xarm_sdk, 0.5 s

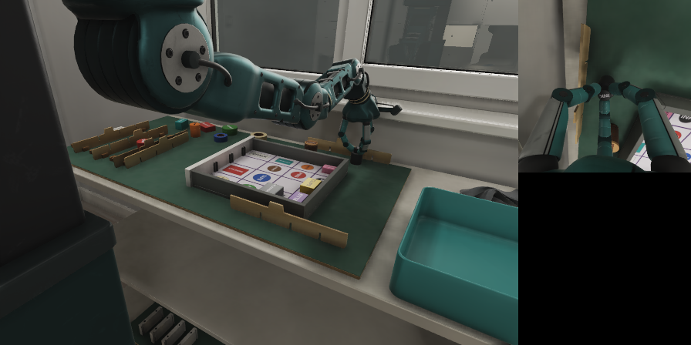R 760 -67 61, 12 -4 -99, -92 36 -13, 17, tips 0 -16 152, 14 8 153, -16 9 152. Base. Camera -161 -275 407, 77 46 -43, 52 -86 1
arm.set_servo_cartesian([760.3, -66.6, 60.6, -172.4, 0.2, -111.2])
arm.set_gripper_position(98)
arm.move_thumb(0.0, -15.8, 152.4)
arm.move_index(14.3, 8.2, 152.5)
arm.move_middle(-15.8, 9.1, 152.1)
base.move(0.0, 0.0, 0.0)

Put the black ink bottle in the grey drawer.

arm.set_servo_cartesian([758.9, -68.1, 102.8, -172.1, -0.1, -111.2])
arm.set_gripper_position(12)
arm.move_thumb(0.0, -11.5, 150.4)
arm.move_index(9.3, 5.2, 149.5)
arm.move_middle(-10.8, 6.1, 150.1)
